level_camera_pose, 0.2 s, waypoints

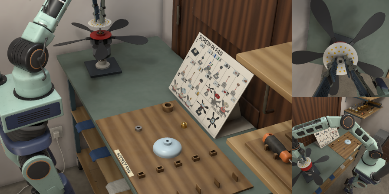R -226 843 1993, 0 100 0, 78 0 -63, 23. Base. Camera 1122, 0 54 84, 100 1 0
R443711748500600500578500437023 B500500500

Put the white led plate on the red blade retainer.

R443711748500600500578500437000
